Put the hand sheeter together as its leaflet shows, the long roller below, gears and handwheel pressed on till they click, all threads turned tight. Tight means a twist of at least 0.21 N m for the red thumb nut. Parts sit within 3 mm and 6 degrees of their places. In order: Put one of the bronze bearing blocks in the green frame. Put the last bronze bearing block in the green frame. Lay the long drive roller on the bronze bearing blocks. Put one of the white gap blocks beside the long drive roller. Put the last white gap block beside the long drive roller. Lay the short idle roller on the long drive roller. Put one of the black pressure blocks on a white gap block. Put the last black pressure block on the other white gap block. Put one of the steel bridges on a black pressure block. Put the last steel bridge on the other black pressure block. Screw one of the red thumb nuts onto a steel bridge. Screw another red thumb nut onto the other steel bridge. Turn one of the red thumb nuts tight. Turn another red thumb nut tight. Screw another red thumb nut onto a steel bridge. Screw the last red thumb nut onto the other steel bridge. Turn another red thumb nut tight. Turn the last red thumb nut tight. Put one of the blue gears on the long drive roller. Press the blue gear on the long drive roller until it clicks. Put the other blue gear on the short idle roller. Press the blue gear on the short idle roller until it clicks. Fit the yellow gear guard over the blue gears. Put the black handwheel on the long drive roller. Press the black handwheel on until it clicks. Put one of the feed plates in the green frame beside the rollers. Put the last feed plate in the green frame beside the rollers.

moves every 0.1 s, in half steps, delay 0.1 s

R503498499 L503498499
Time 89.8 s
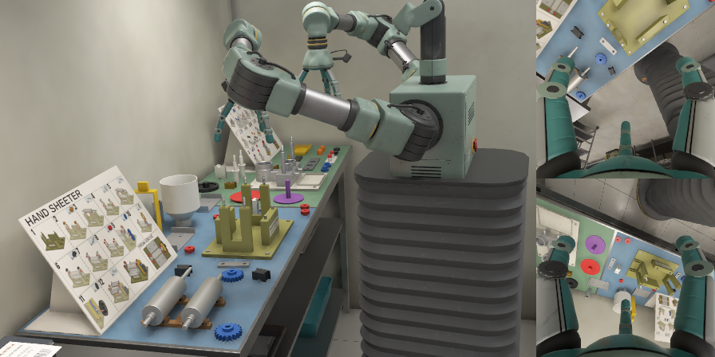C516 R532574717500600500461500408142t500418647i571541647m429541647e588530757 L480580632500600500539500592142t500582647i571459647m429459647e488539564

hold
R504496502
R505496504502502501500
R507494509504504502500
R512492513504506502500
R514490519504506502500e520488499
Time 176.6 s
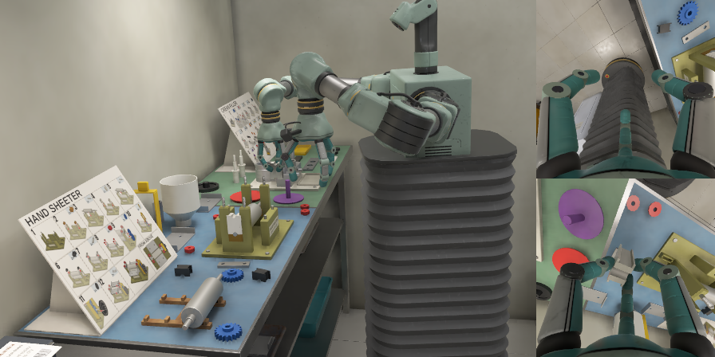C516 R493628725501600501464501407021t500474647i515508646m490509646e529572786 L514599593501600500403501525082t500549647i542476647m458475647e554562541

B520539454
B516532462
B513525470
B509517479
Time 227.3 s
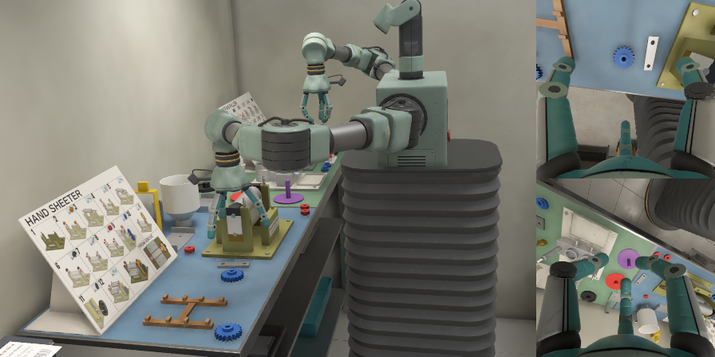C516 R533598764500600500467500405041t500464647i521512647m479513646e590560800 L466630606500600499466501594142t500582646i571459647m430459647e501569545

L502542494500582500500
L502546496503582499500
L501554498502578501500
L501568498500562500500
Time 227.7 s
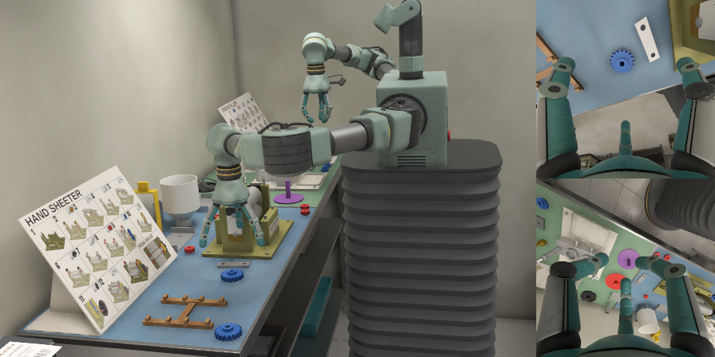C516 R533598764500600500467500405041t500464647i521512647m479513646e590560800 L466638605500600500519500598142t500582646i571459647m430459647e502571545

L503580499500544500500
L503576499500524500500
L503562499
L503536499
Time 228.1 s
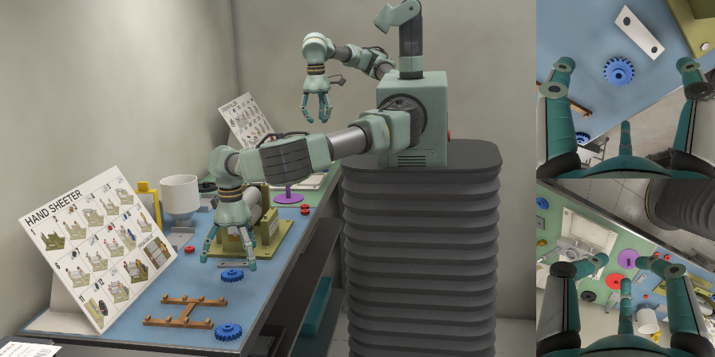C516 R533598764500600500467500405041t500464647i521512647m479513646e590560800 L466652605500600500549500587142t500582646i571459647m430459647e501577546

hold
hold
hold
hold
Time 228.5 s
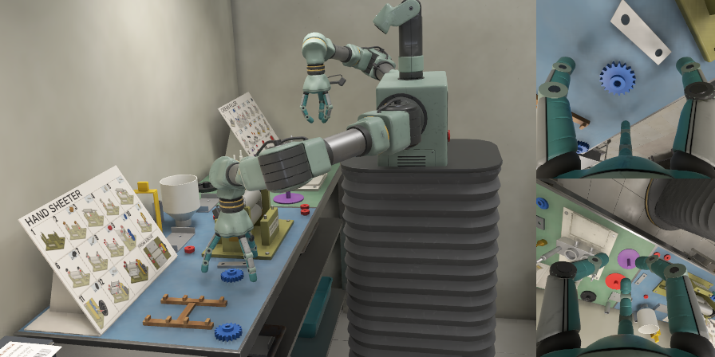C516 R533598764500600500467500405041t500464647i521512647m479513646e590560800 L466657605500600500550500587142t500582646i571459647m430459647e500579546

hold
L500498500
hold
hold
L502496501
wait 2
L502508501
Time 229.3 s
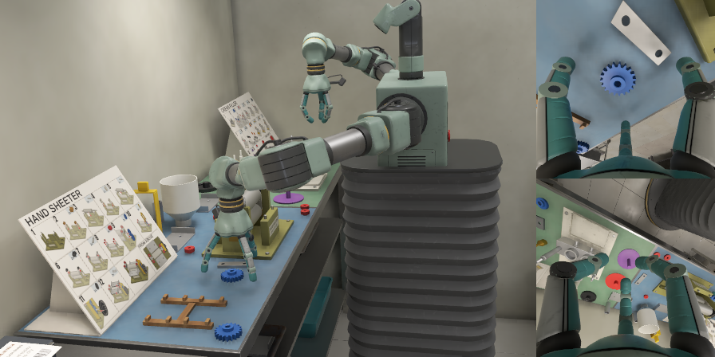C516 R533598764500600500467500405041t500464647i521512647m479513646e590560800 L466657605500600500550500587142t500582646i571459647m430459647e500579546

L502518501
L498524499
L492520499
L483512500
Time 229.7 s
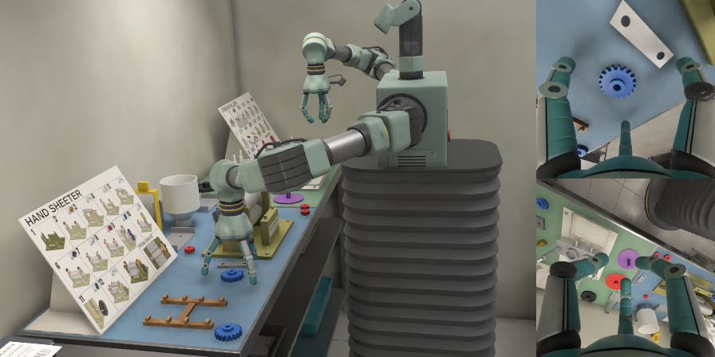C516 R533598764500600500467500405041t500464647i521512647m479513646e590560800 L466660605500600500549500587142t500582646i571459647m430459647e500581547

L477504499
L474498500
L472498499
L472496499
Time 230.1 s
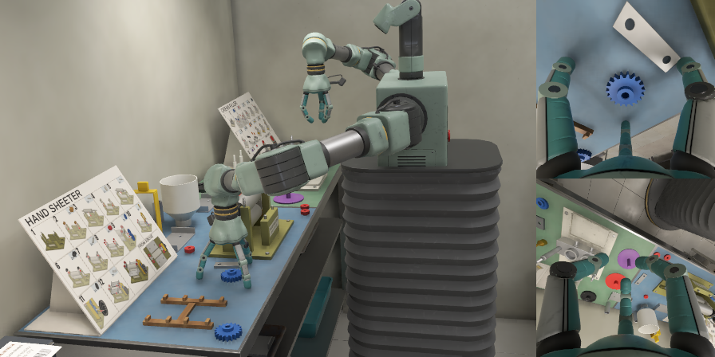C516 R533598764500600500467500405041t500464647i521512647m479513646e590560800 L462662605500600500550500587142t500582646i571459647m430459647e498582549

L472496499
L472496499
L473498498
L473498498
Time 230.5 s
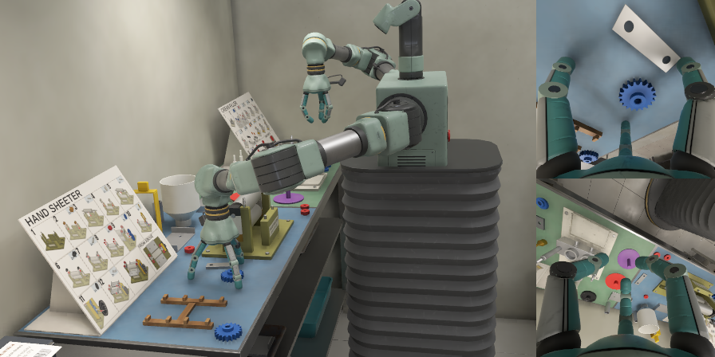C516 R533598764500600500467500405041t500464647i521512647m479513646e590560800 L457662605500600500550500587142t500582646i571459647m430459647e497581551

L475498498
L483498500
hold
hold
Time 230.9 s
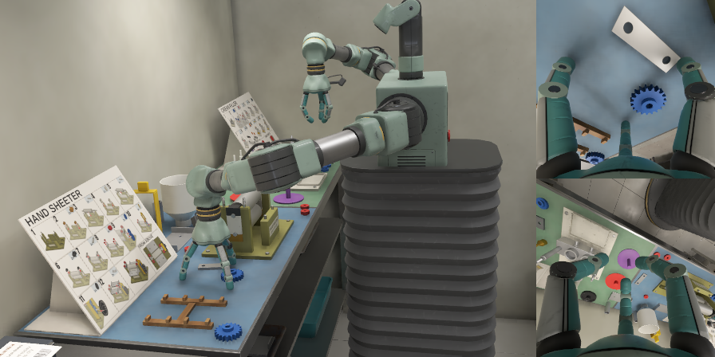C516 R533598764500600500467500405041t500464647i521512647m479513646e590560800 L452662605500600500550500587142t500582646i571459647m430459647e495582553

hold
Ri501500500
Rt500493502i507504503m493504503
Rt500478504i523514505m477513505 Lt500499501
Rt500464502i539523503m461522503
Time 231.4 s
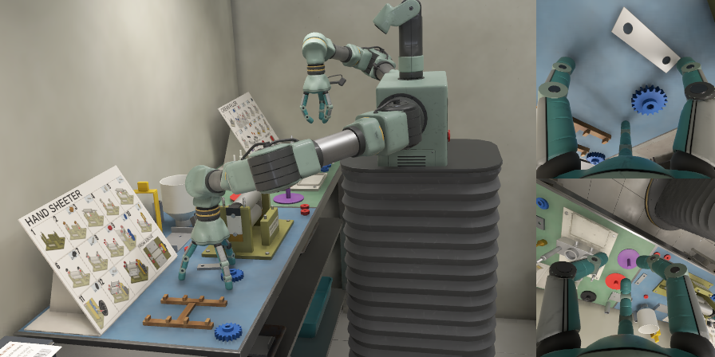C516 R533598764500600500467500405049t500460648i525514648m475515648e590560800 L451662605500600500550500587142t500582646i571459647m430459647e495582554

Rt500466498i541524497m459524497
Rt500476496i529517495m471517495
Rt500487497
hold
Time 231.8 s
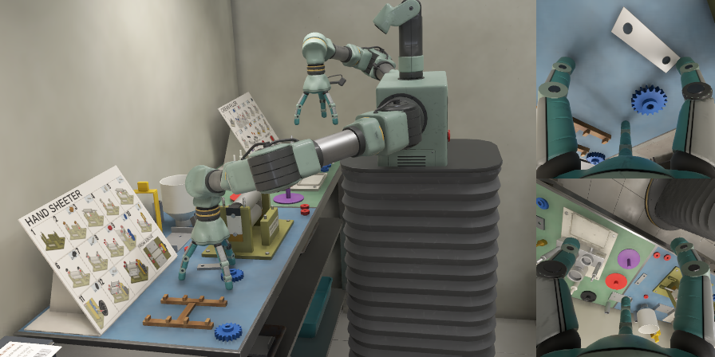C516 R533598764500600500467500405141t500421647i568540648m432539648e590560800 L451662605500600500550500587142t500582647i571459647m430459647e495582554

Rm498501499
hold
R499500497t500506500i497498499m503498499 L503492499t500496500i496502500m503502500
R487512488t500513500i490494499m510494500 L503472499t500488500i490506500m510506500
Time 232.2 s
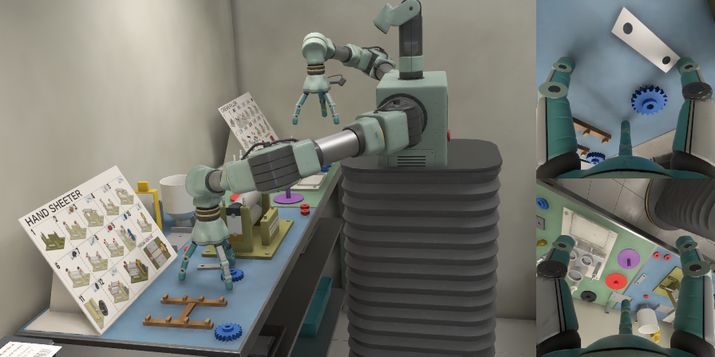C516 R533598764500600500467500405142t500418647i571541647m429541647e590560800 L451662605500600500550500587142t500582647i571459647m430459647e495582554

R470528479t500512500m510494500 L504446500
R449548466t500510500i491495500m510494500 L504418500502490501500t500491499i491505499m508505499
R431562457t500506500i490494500m510494500 L505404498500476500500t500494499i491505499m508505499
R421572451t500505500i490494500m510494500 L503406499500456500500t500494500i491505500m509505500
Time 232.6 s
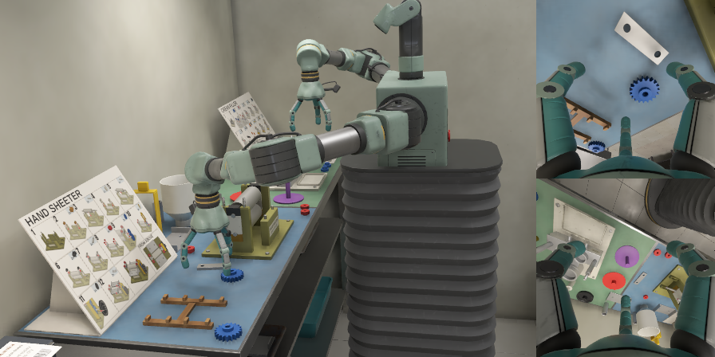C516 R526605760501600500467500405119t500432647i559534647m442534647e584561800 L452651605499600500546500589120t500569647i559466647m441466647e496578552

R415576448t500505500i490494500m510494500 L503418499500440500500t500494500i490506500m510506500
R416578446t500506500i490494500m510494500 L502428501501428498500t500493500i489506500m510506500
R416578446499502502500t500507500i490494500m510494500 L502434501501424498500t500493500i490506500m510506500
R416578446t500508500i490494500m510494499 L503438503500424500500t500492500i490506500m510506500
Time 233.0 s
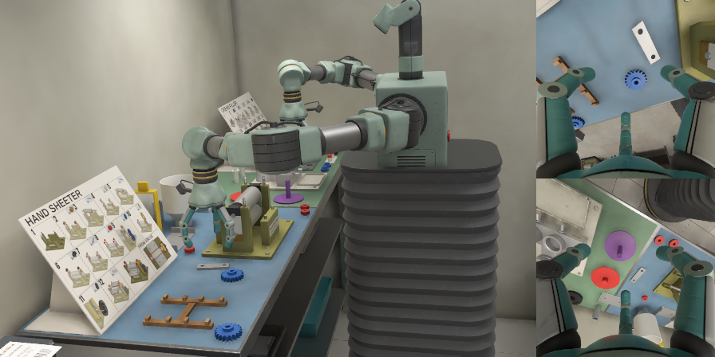C516 R510619751501600500467500405095t500439647i546527647m454526647e566566796 L452636605500600500509500600096t500560647i546473647m453473647e497571551

R413578447501502503500t500509500i490494495m510494494 L501442507500424500500t500492500i490506495m510506496
R413578447t500509500i490494491m510494490 L503444510500422500500t500492500i490506492m510506492
R415578448t500509499i490494487m510495488 L501446513500422500500t500492500i489506488m511506488
R419582450t500511495i496498494m504498494 L500450515500422500500t500489496i496502494m504502494
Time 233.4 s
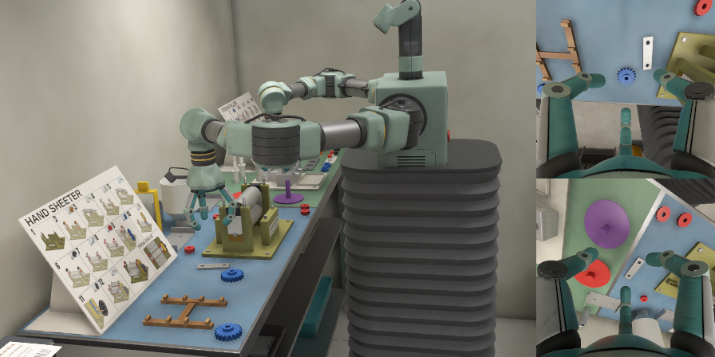C516 R494635741501600500466500406067t500450647i533519640m468518639e549573788 L452626607500600500460499592069t500551647i533481641m466481641e497568551

R422584453t500512491i497498495m503499496 L501452520500422500500t500488492i497502494m504502494
R434588460t500512489 L501456524501422498500t500488489
R448586468t500509495i495497497m504497497 L499458528500422500500t500494494
R469572481t500509500i488493494m512493494 L498462532500422500500t500497496
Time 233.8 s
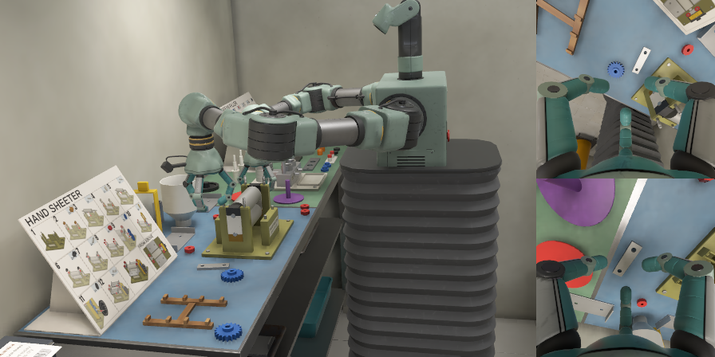C516 R479651732501600500466500406050t500466637i528516633m472517634e535583777 L451618610500600501421500561051t500536637i528484633m472484634e495565554

R486554492t500498502i500501500m499500500 L498466536500420500500t500498497
R496528498t500499496 L499476540500420500500t500498499i497501499m502501499
R502510501t500497496 L498488542500420500500t500497501i494503498m506503498
L499508539500422500500t500499499i500500501m499500500
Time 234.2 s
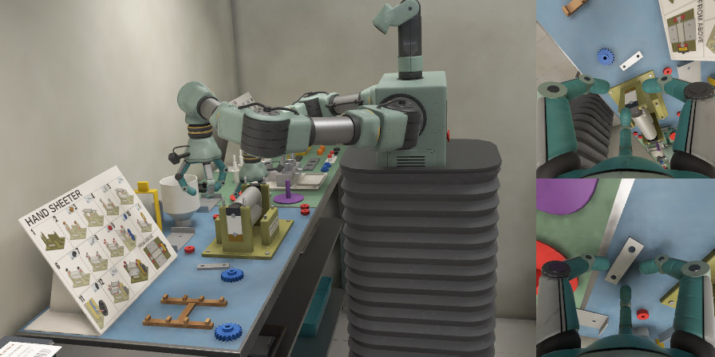C516 R476660730500600500466500406046t500468635i526515633m474515633e532590772 L450613617500600500401500514048t500533635i527484632m473484633e492564559

Rt500500498 L499526530500422500500i502499501m498499501
Rt500500499i501500500 L500538522501422498500
L500544515500422500500
L501548509500422500500
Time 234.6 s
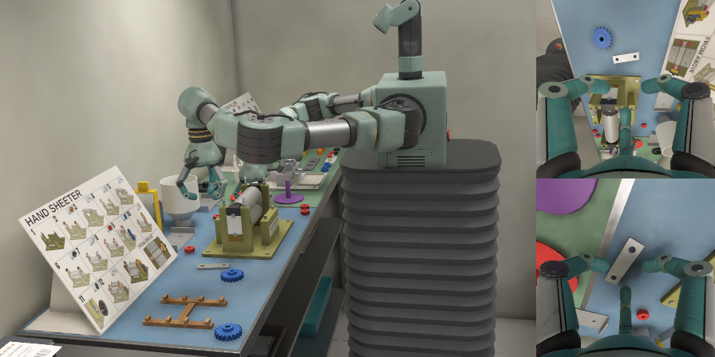C516 R476661730500600500466500406049t500467633i528516633m472516633e532591772 L450618622500600500407500464048t500532633i528484633m472484633e489568564

L501550507500422500500
L503552503500422500500
L504554502500422500500
L502556501502424501500
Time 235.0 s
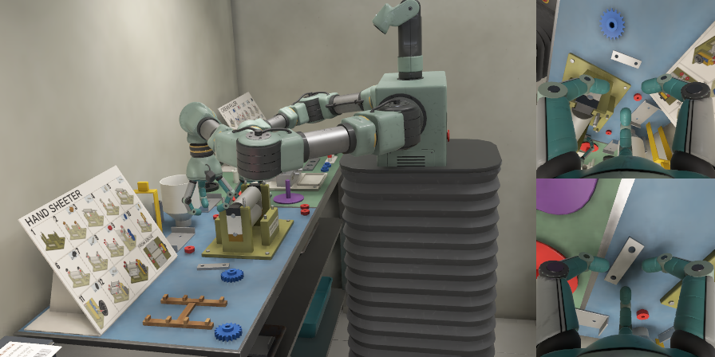C516 R476661730500600500466500406049t500467633i528516633m472516633e532591772 L450628623500600500435500424048t500532633i528484633m472484633e488577565

L502560501502426501500
L502568501500428500500
L502576501500434500500
L502592501500454500500
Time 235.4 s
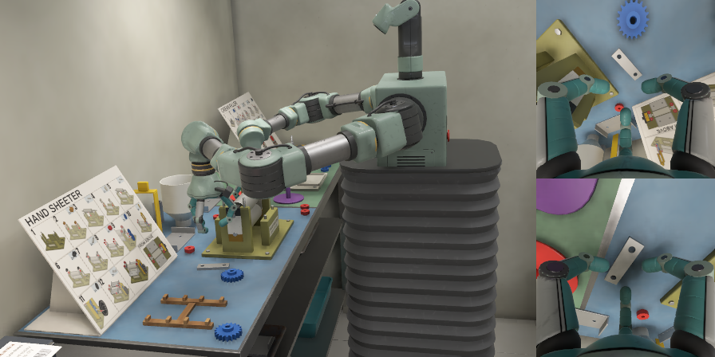C516 R476660730500600500466500406049t500467633i528516633m472516633e532591772 L449640624500600500478500403048t500532633i528484633m472484633e489587565

L503602499
L504590500
L504566500499500502500
L502534501
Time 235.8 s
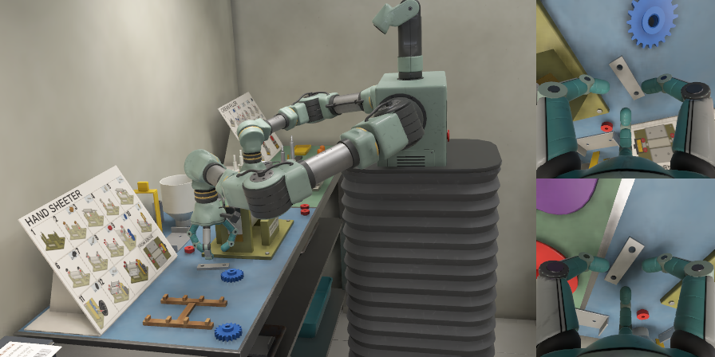C516 R476661730500600500466500406049t500467633i528516633m472516633e532591772 L449658624500600500492500400048t500532633i528484633m472484633e491599566

hold
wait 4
R502498501
R503498503
hold
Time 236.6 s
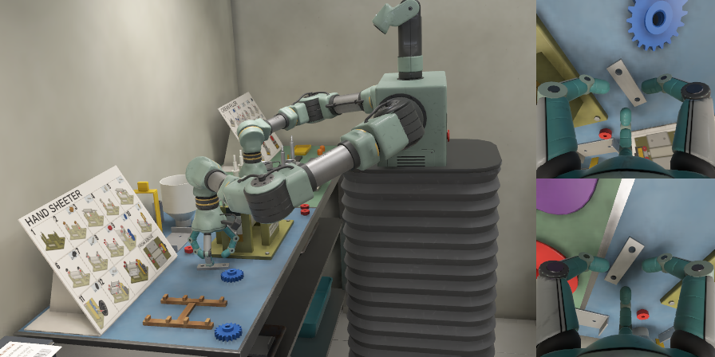C516 R476661730500600500466500406049t500467633i528516633m472516633e532591772 L449661624500600500492500400048t500532633i528484633m472484633e491601566

R504498502
hold
hold
L502500501
L502504501500498500500
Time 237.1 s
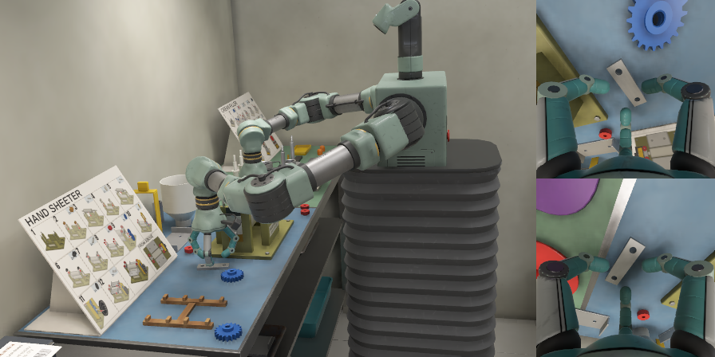C516 R476661731500600500466500406049t500467633i528516633m472516633e532591773 L449661624500600500492500400048t500532633i528484633m472484633e491601566

L504508502
L504510502
L502510501
L502510501
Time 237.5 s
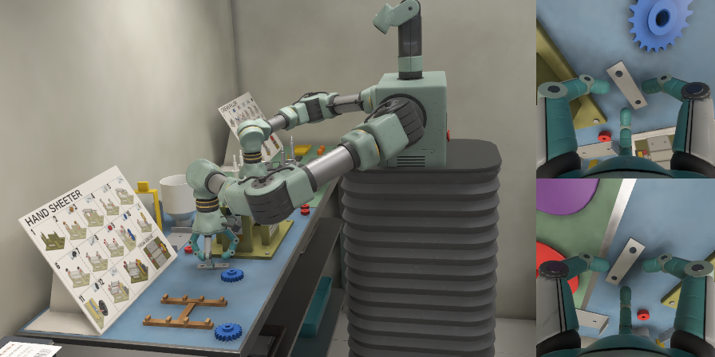C516 R476661731500600500466500406049t500467633i528516633m472516633e532591773 L449663624500600500493500400048t500532633i528484633m472484633e491602567

L502510501
L502512501
L502512501
L502510501
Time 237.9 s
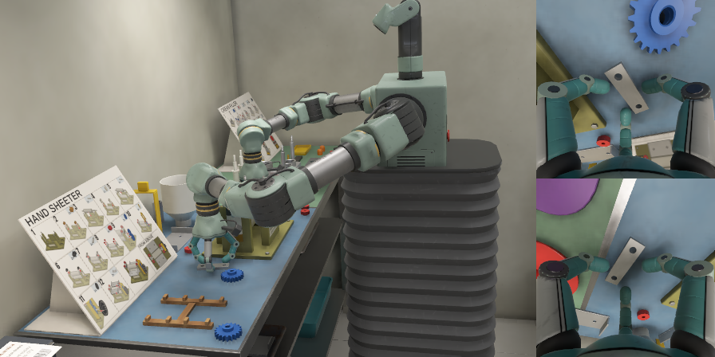C516 R476661731500600500466500406049t500467633i528516633m472516633e532591773 L449665624500600500493500400048t500532633i528484633m472484633e492604567

L503506499
L503496499
hold
hold
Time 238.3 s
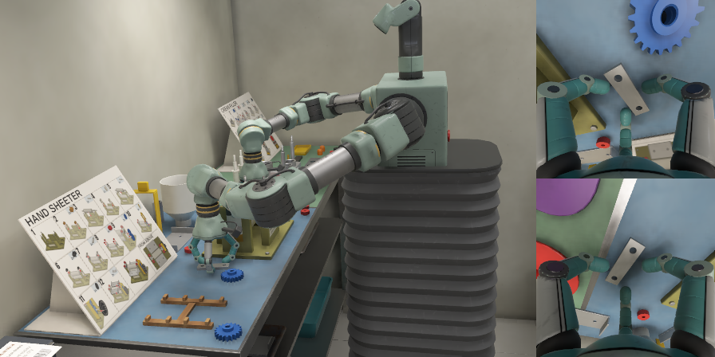C516 R476661731500600500466500406049t500467633i528516633m472516633e532591773 L449666624500600500493500400048t500532633i528484633m472484633e492604567

hold
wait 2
L504498502t500494499i494503499m505503499
Lt500488499i490506499m510506499
Li489506499
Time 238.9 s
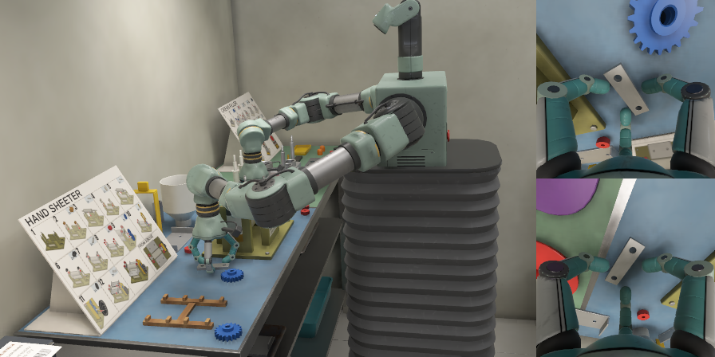C516 R476661731500600500466500406049t500467633i528516633m472516633e532591773 L449666624500600500493500400046t500531633i527484633m473484633e492604567

Lt500494500i496502500m505503500
Lt500501500i500501500m505503500
Lt500500499i499502499m501502499
Lt500497498i496504498m504503497
L503500499t500494497i493505496m505504496
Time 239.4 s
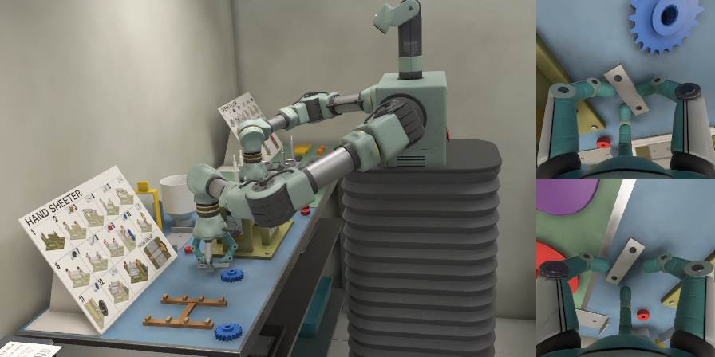C516 R476661731500600500466500406049t500467633i528516633m472516633e532591773 L449666624500600500493500400031t500525633i520488633m481488633e492604567

Lt500493496i492505495m507505495
Li493505496
Li496505497m504505497
L502498501i498505498
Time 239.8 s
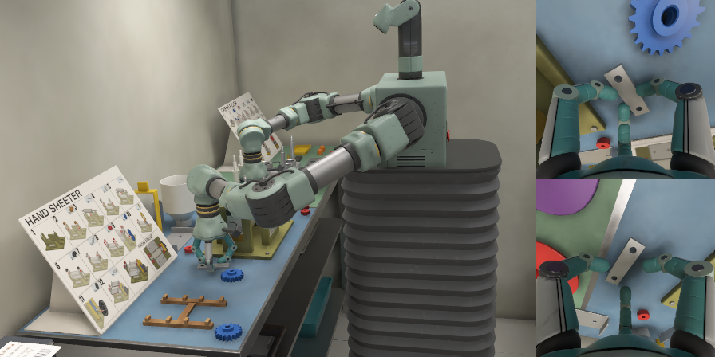C516 R476661731500600500466500406049t500467633i528516633m472516633e532591773 L449666624500600500493500400025t500524632i515488631m485488631e492604567

L502500501
hold
hold
Li499506498m502506498
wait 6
L503476499
L503452499t500493497i500506499m501506498
L500418500
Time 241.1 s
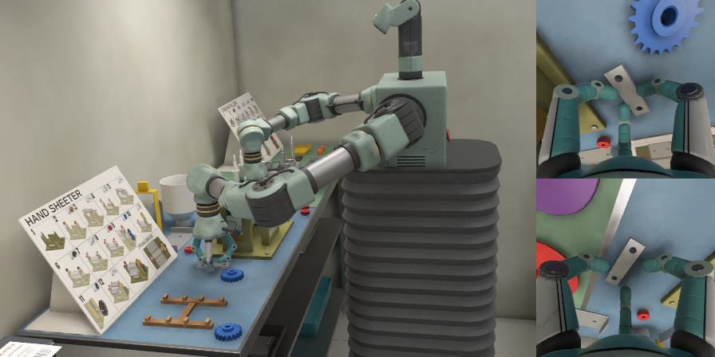C516 R476661731500600500466500406049t500467633i528516633m472516633e532591772 L449664624500600500493500400025t500525632i515489631m485489631e492604567

L504398502
L506380507
L513376512498502499500
L524378527499510497500
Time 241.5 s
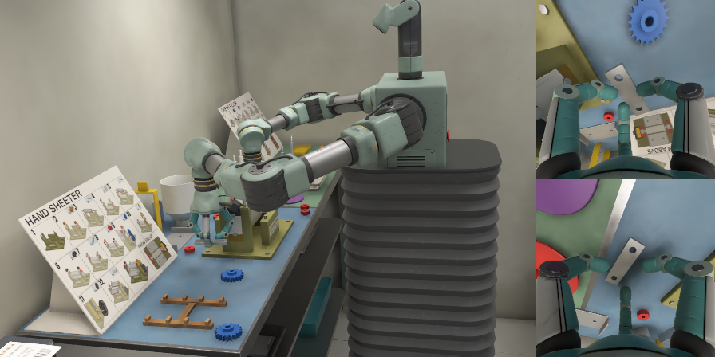C516 R476661731500600500466500406049t500467633i528516633m472516633e532591773 L450646624499600500493500400025t500525632i515489631m485489631e490594566

L535386540501518498500
L549396555501522498500i500506498m500507498
L557410562500524500500
L560436565500518500500
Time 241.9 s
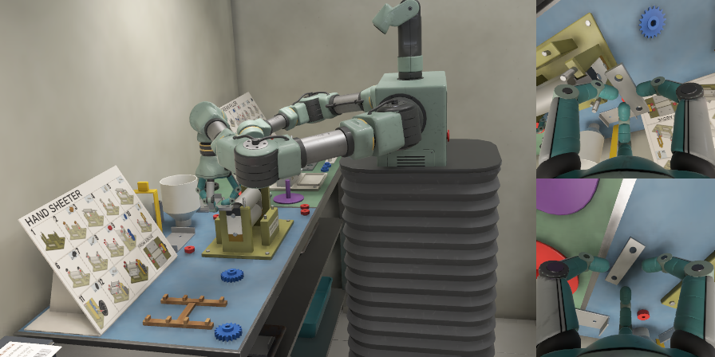C516 R476661731500600500466500406049t500467633i528516633m472516633e532591773 L456625632500600500482500402025t500525632i515489631m485489631e486582568

L557464562500512500500
L539498542501506498500
L521520522
L507522505
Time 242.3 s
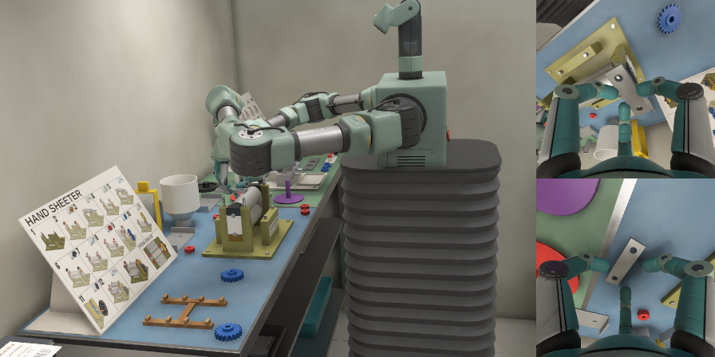C516 R476661731500600500466500406049t500467633i528516633m472516633e532591773 L465620642500600500475500403025t500525632i515489631m485489631e483577576

L503510499
hold
hold
hold
